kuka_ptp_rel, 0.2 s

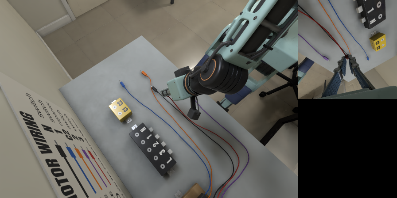R joints -2 32 6 112 -41 46 -35, 489 -64 105, 3 -42 -91, 95 -26 15, 11. Torso joints 355. Camera 691 84 620, -24 -31 -92, -76 65 -2

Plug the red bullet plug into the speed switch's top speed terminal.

PTP_REL {A1 4.16, A2 -0.41, A3 3.06, A4 -3.39, A5 6.93, A6 -1.45, A7 -3.71}
GRIP(0.1)
